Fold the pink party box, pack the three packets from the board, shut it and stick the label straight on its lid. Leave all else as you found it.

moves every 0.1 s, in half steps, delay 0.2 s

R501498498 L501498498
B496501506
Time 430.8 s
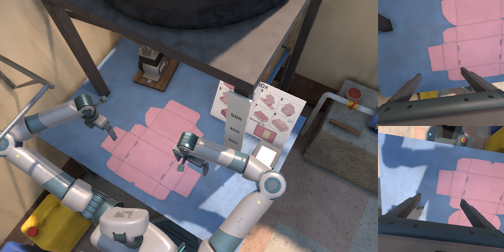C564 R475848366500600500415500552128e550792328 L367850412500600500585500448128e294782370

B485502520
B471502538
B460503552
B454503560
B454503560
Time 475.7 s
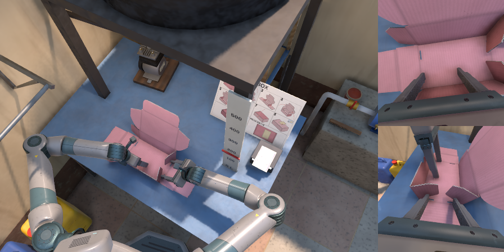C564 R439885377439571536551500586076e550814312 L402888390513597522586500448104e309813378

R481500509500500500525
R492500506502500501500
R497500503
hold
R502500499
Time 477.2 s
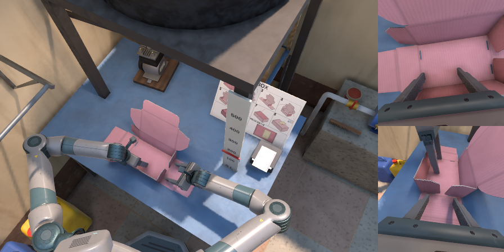C564 R447885372439570537552500586076e556813304 L402888390513597522586500448104e309813378

hold
hold
R511492491504476487500
R524484482510450472488
R534478474513430460500
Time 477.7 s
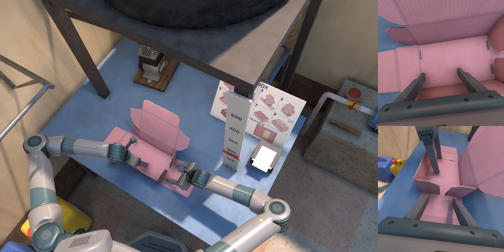C564 R447885372439571536551500586076e556812304 L402888390513597522586500448104e309813378

R540480470514422456500
R542484468513420454500
R545490467513418454500
R546500469514418452500
R548510470514416452500
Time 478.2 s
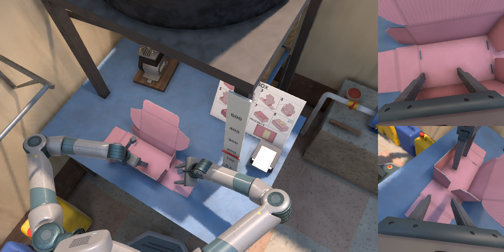C564 R456881365451586513494481598064e553793310 L402888390513597522586500448104e309813378

R549516472514418452500e461458543
R549522474514418452500e458458544
R550526477514418452500e459462542
R550530479513420454500e457470542
R537526486510440465500
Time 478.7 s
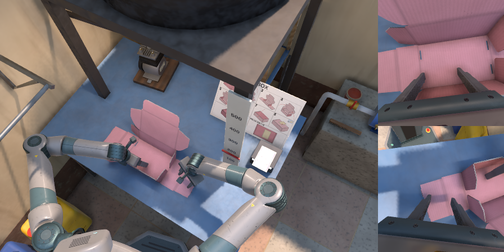C564 R466884359480598502433485572064e546785318 L402888390513597522586500448104e309813378

R521520493
R507512498502490492500
hold
R500502500
R500500500500500500500
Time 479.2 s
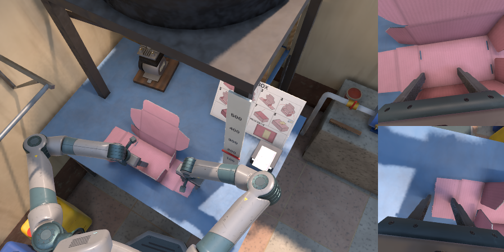C564 R471888358494600503415494552064e543783322 L402888390513597522586500448104e309813378

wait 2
R497504503
R492508506
R487508509
R485504510
R482500512 L501530496
R483496510 L503530497
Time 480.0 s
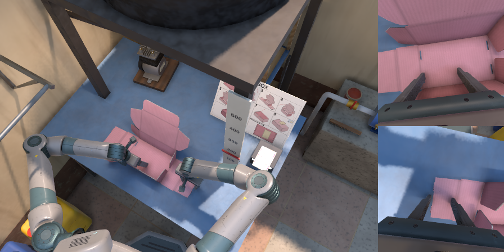C564 R470889359495600503415494552064e541783324 L402888390513597522586500448104e309813378

R485490508
R485480510
R483470510
R480462511
R477458514503500503506
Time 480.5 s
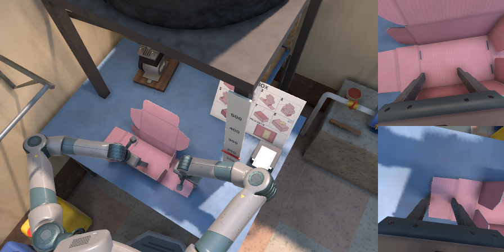C564 R468887359496600502415496552068e539782325 L402888390513597522586500448104e309813378

R475456516
R470458519
R465458521e488476505
R458462524e480478511
R455464527e477482514 L501530496
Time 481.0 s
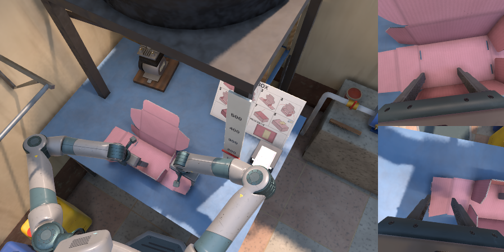C564 R466879361497600502415497552067e537777326 L402888390513597522586500448104e309813378

R485476508507500512500e518492482 L501530498
R530490481511500520500
R570508457517500528500
R586518447519500535476
R581530450523500538500
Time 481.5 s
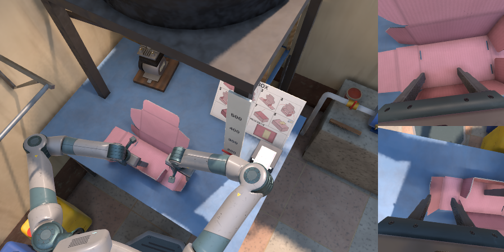C564 R462872363493600505415491552064e538773324 L402888390513597522586500448104e310813378

R573538456523500538467
R552550469521500535500e583576359
R530560481520500533500e556572391 Le504516499
R513552491516500525500e529554433
Re514528466
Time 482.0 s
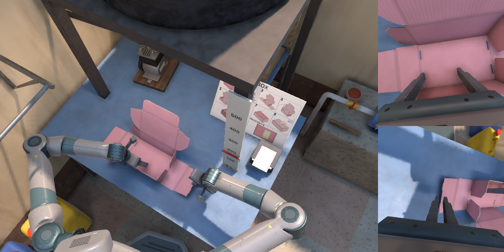C564 R479880353465591521422459547014e566791288 L402888390513597522586500448104e309813378

hold
R499502502500500500486
hold
hold
hold
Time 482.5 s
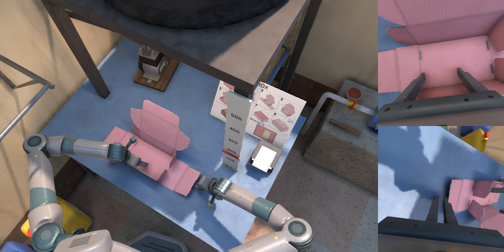C564 R480885352457587526426450545000e568794283 L402888390513597522586500448104e309813378

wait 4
R498500501
hold
hold
hold
L502494501
L496464505498496499496
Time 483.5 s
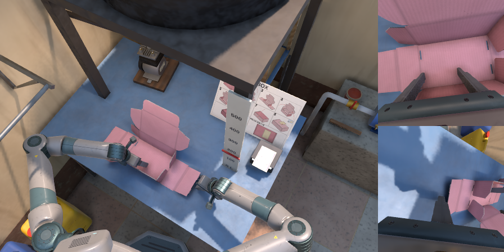C564 R480885352457587526426450545000e568794284 L402888390513597522586500448104e309813378

L467450522483476495500
L433446539467454491500
L410454560453438489500
L412456575447434487500
L421454588446434487500e467478484
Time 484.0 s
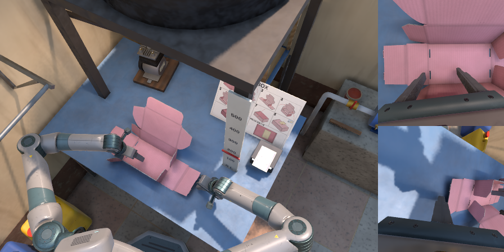C564 R480885353457587526426450545000e568794283 L394880396513599509594490468100e301808375

L430452594447432487500
L437452599447432487500
L446454603450434486500
L465468602452438486500
R499500498 L482482601455442489500
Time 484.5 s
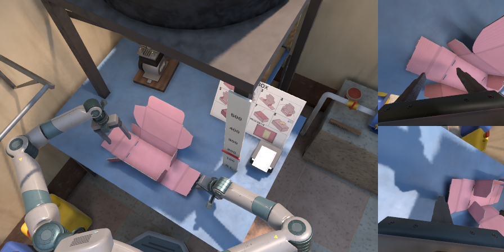C564 R480885353457587526426450545000e568794283 L379871416527594479595479524100e298805373

L518506584457442490500
L561532557455438491500
L597556523451436490500e590556525
L616570493449434490500e566568510
L612568471459444491500e535562502
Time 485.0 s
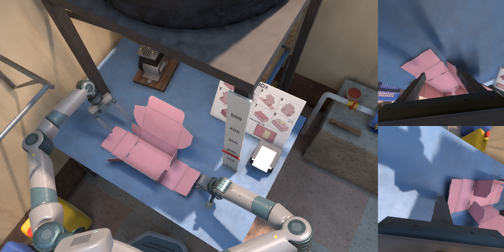C564 R480885353458587526426450545000e568794283 L384872433548580464571488569100e314811380

L596560454475464493500e510554493
L576542451
L561526455498496499500
L539512463500500500470
L517504469
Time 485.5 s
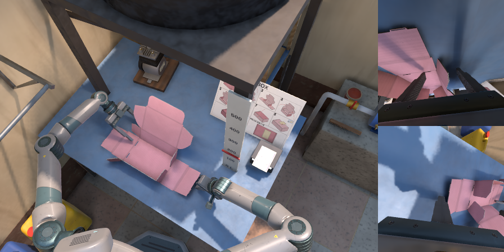C564 R480885353457587526426450545000e568794283 L404884426560571463551501586100e318821379

L497502472500500500460
L488500476502500501460
L487502480500500500460
L491506487501500498469
hold
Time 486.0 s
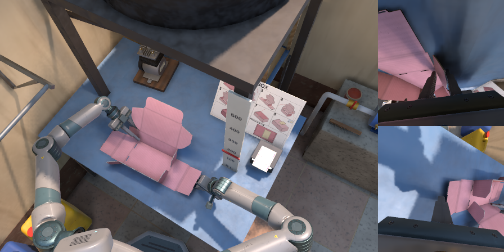C564 R480885353457587526426450545000e568794283 L405884420560571463552501586021e315822378

L499510498
hold
hold
R478502519500498500500
R457504536
R435502548499496502500
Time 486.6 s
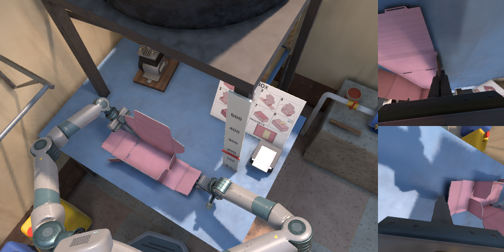C564 R480885353457587526426450545000e568794283 L405884420561570463551500586003e313822377

R429492546502498501500
R442470538506502500500
R459448528511506497510
R470432527519510499500
R470430531523514498516e492484512 L501510496
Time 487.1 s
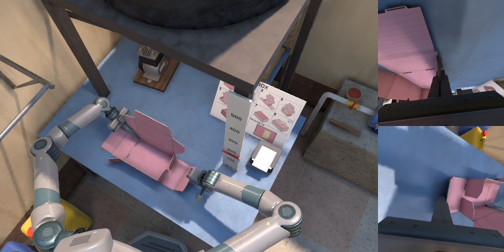C564 R468884361457586527425449543000e562795297 L405884420561570463551500586003e313822377

R461436543530516498500e485502525
R451448549532518497517 L507510491500502500500
R446464553535522495500
R444478557535524493512
R441490562534526489500
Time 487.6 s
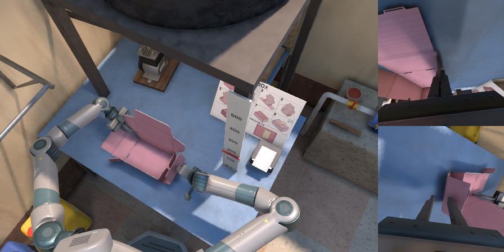C564 R459870370464580548429443541042e558795303 L404884420561571464551500586003e313822377

R443496563533528484500
R448502560533528480500e399560609
R456504552530528475500e394550605
R473508536522522475500e401530586
R485510523511516474503e419516567
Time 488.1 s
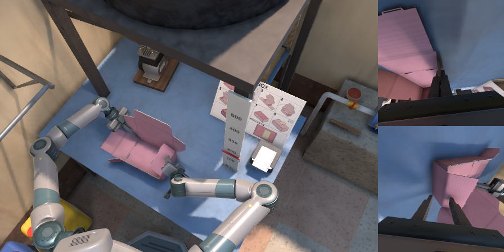C564 R449869381481570569430441541053e546806319 L404884420561571464551500586003e313822377

R496514513505510474500e436506549
R499516510501508473500e442500544
R502518509499508473500
R504520507499508475500
R505522504499508475500
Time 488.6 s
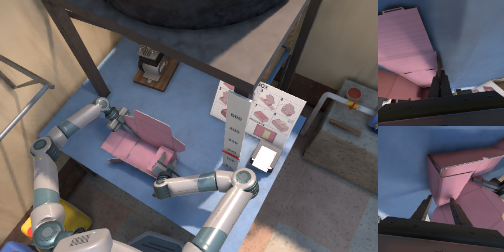C564 R446871387503565576424452544057e526810335 L404884420561571464551500586003e313822377

R507524504499506473497
R507528506499506466500e424480543
R510534507499508458500e404456554
R512532508498508454500e387448555
R515528506497506453479e391454546
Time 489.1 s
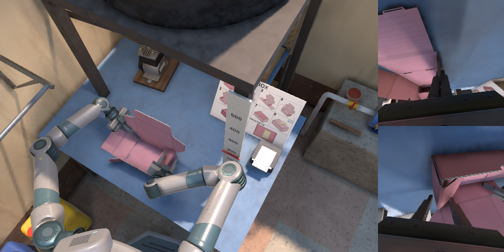C564 R446876388520562576418469547054e512807343 L404884420561571464551500586003e313822377

R520520502489504457500e420460532
R525514501483500464500
R525512499484500477500
R519510497
hold
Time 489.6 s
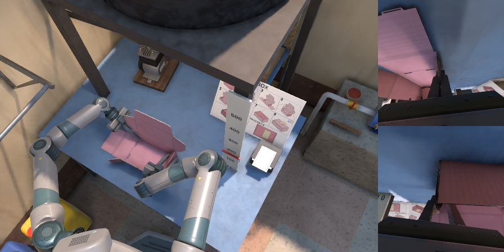C564 R449880389539558572413496549035e496799350 L404884420561570464551500586003e313822377

hold
hold
hold
hold
hold
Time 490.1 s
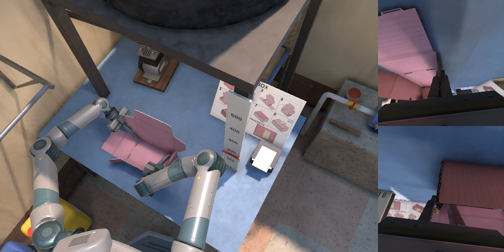C564 R449880389539558571413498549035e496798350 L405884420561570464551500586003e313822377

hold
hold
hold
hold
hold
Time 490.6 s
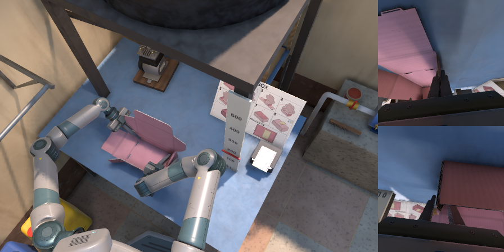C564 R450880389539559571413498549034e496799350 L405884420561570464551500586003e313822377

hold
hold
R514502510499498498500
R517502519499494498500
R517502521
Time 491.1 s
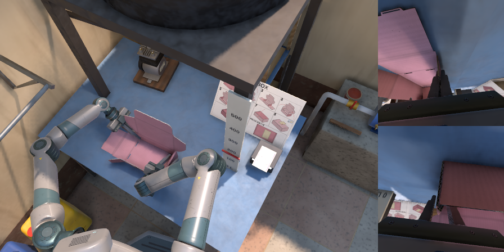C564 R450881389539559571413499549034e496798350 L405884420561570464551500586003e313822377

R511502511500496500500
hold
hold
hold
R504500499498500499474
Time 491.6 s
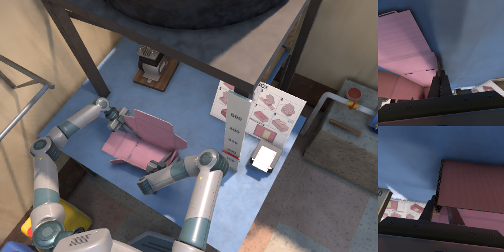C564 R452881392537558572411499546034e498797349 L405884420562570464550500586003e313822377

hold
hold
hold
R504498501
R504498501501504498496
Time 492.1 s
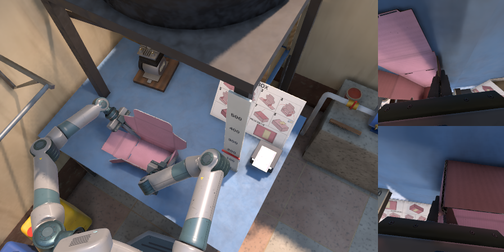C564 R452881392536559572411499545012e499797349 L404884420562570464550500587003e313823377

hold
R504504501
R504508501
R503516503
R501522502503504497500
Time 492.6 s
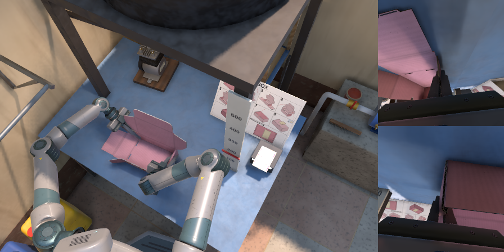C564 R452882392536559572411499545010e499797349 L405884420562570464550500587003e313822377

R503530503510504494500
R503534505515504492500
R503534505518506488500
R503536503518506488500
R501536498520506487500
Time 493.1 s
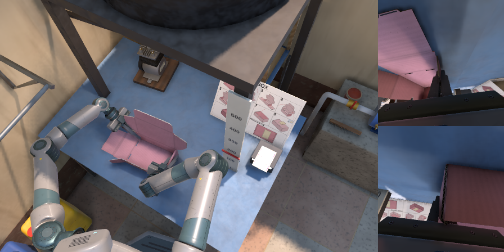C564 R452883392537556575411499545010e498799349 L405884420562570465550500587003e313822377

R496534493
R496534491518504488500
R496534493
R499532498
R501532502
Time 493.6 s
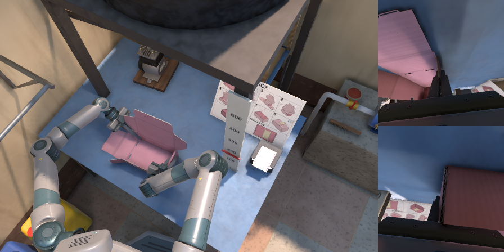C564 R452884392537555574411498546010e498800350 L404884420562570464550500587003e313823377

hold
hold
hold
hold
hold
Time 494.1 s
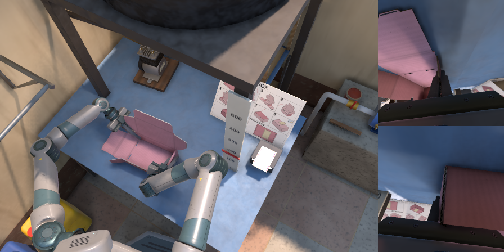C564 R452884392537556574411498546010e498800349 L404884420562570465550500587003e313823377

R501532504523504486500
R501532504523504484500
R498532499
R496532493
hold
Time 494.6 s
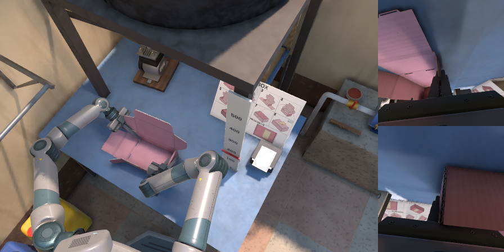C564 R452884392537556574411498546010e498800349 L404884420562570465550500587003e313823377

hold
R496532493
hold
hold
hold
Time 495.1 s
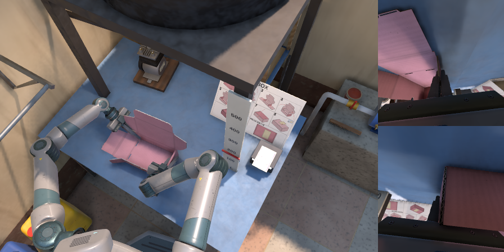C564 R452884392537556574411498546010e498800350 L404884420562570464550500587003e313823377

R498532499
R503532505
hold
hold
R503532505525504484500
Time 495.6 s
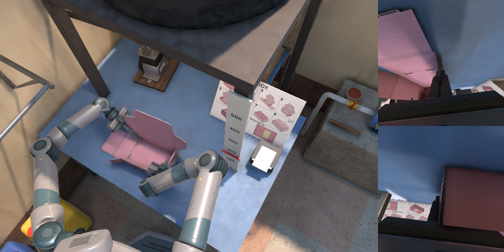C564 R452884392537556574411498546010e498800350 L404884420562570465550500587003e313823377

hold
hold
hold
hold
hold
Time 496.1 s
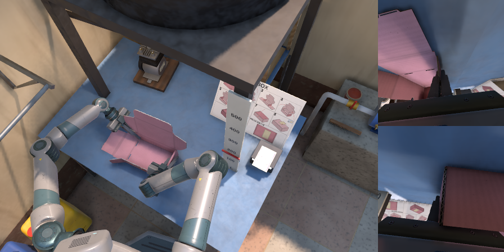C564 R452884392537556574411498546010e498800349 L404884420562570465550500587003e313823377

hold
R505532505 L499504496499498502500
R507532504 L494498498499494502537
L478492504499494502500
R510532503 L459486513502496501533
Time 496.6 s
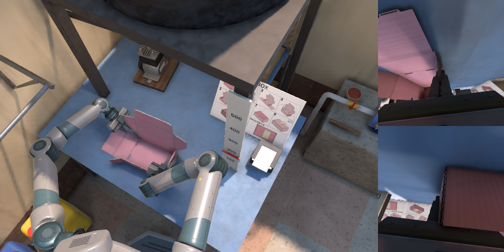C564 R452884392537556575411498545010e498800350 L404885420562570466548500588023e311823376

L452490516513498497500
L455498512527500493508
L460502508536500491500
L463502500534500491500e426494459
L461504475510500494500e445494468
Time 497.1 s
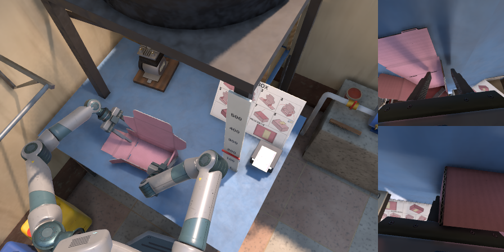C564 R452884392536556575411498545010e498800350 L396883422564572474546491588064e304821374

L463508446483502501500
R512532503 L483510418467502507500
L511506410466502511500
L549502420476500510500
L566500444
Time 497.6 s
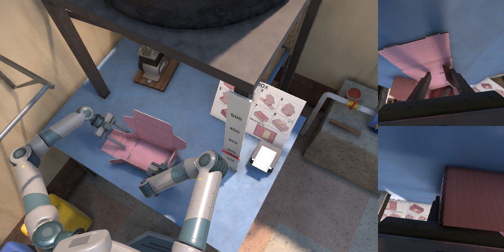C564 R452884392536556575411498545010e498800349 L390884411564571471546494588065e293821367

L521498471
L450500486
L392500499e442486463
L375500508498502499516e442484461
L403500535e477488485
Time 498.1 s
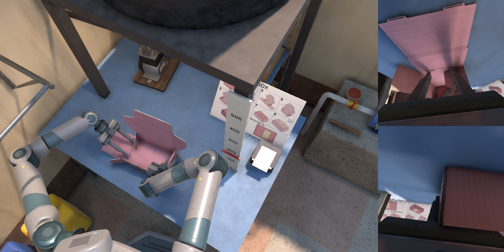C564 R452884392536556574411498545010e498800350 L388884404562571467546500589064e290820365

L437500553498502499525
L462500525
L465500476499500502500
L463500431
L469498417
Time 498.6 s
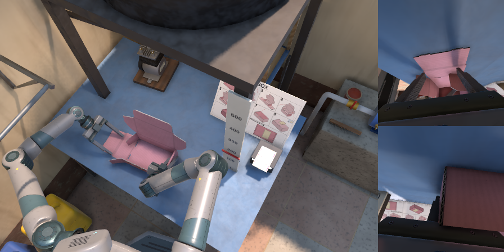C564 R452884392536556574411498545010e498800350 L373884408562570466547501588101e285818362

L501500430
L530500459
L546500513
L543500562
L538500587e569512557
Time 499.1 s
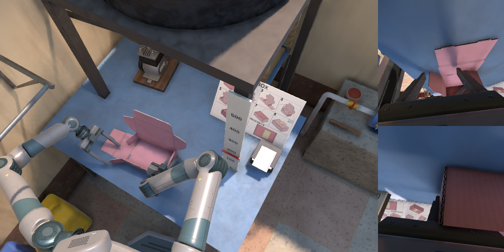C564 R452884392536556574411498545010e498800349 L372884396562571467547500588101e277817355

L542502580e570508555
L547502548
L554500515502500501483
L563500484
L571500468502498501490
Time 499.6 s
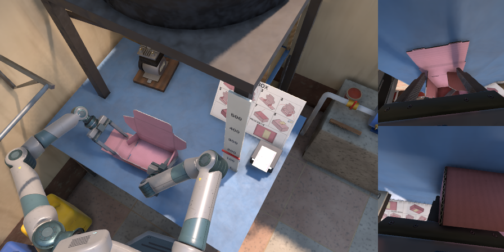C564 R452884392537556574411498545010e498800350 L382884410562571466547501588086e291820366

L580502460
L580502458
L569500463
L554500470498500499513
L536500481
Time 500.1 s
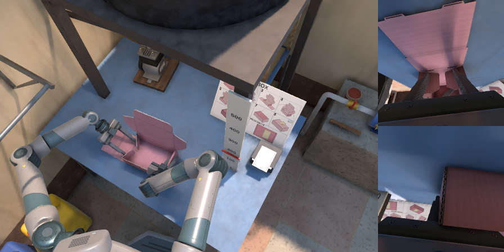C564 R452884392537556574411498545010e498800349 L397884402562571467547500588077e295821368

L521500491499500498522
L509500496501500498500
L505500497
L504500499
L502500501e501494502
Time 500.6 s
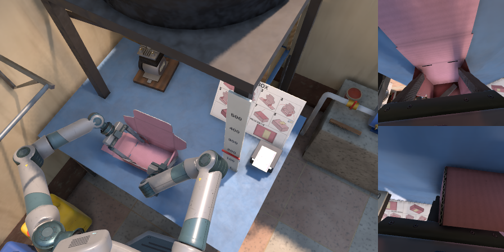C564 R452884392537556574411498545010e498800349 L402884400562571467547500588111e296822369

L490500507
L473500515500500500490
L438500535500500500490
L414500546500500500476
L429500538
hold
